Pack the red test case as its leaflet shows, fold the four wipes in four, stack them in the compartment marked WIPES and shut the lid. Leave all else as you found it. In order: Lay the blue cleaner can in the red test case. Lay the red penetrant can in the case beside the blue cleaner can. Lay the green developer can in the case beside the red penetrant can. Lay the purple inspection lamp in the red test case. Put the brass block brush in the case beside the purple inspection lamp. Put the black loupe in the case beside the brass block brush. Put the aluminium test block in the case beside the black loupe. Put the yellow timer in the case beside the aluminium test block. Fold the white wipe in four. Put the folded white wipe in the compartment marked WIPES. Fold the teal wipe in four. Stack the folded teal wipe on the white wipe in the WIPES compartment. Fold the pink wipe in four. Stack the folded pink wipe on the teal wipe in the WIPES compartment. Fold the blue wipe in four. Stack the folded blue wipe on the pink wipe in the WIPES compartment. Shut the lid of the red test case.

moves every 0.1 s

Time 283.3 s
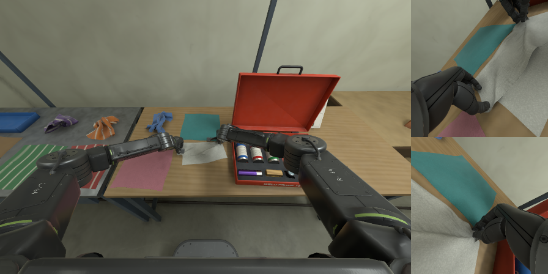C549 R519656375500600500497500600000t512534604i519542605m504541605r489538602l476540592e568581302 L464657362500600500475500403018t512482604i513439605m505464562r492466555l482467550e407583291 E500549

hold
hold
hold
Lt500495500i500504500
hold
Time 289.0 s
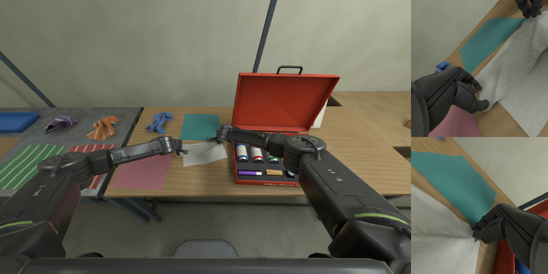C549 R519656376500600500497500600000t512534604i519542605m504541605r489538602l476540592e568581303 L464657359501600499492499400013t512478604i512441605m505464563r492467555l482467550e407585290 E500549

Lt500496500i500504500
Li500504500
Lt500496500i500504500
Lt500496500i500504500
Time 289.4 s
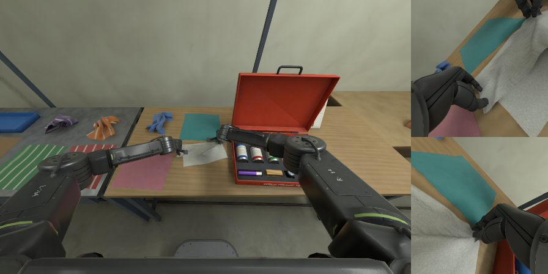C549 R519656376500600500497500600000t512534604i519542605m504541605r489538602l476540592e568581303 L464657359501600499492499400008t513474604i512444605m505464563r492467555l482467550e407585290 E500549

Lt500496500i500505500
Lt500496500i501505500
Lt500497500i501505500
Li501505500
